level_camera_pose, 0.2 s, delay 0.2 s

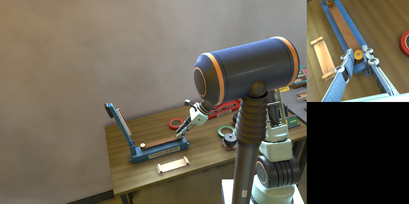R 29 865 938, -65 76 3, 2 -1 100, 21. Base. Camera 965, -8 57 82, 99 13 0
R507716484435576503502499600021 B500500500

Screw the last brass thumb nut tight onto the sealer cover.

R508716484440577522534500594013
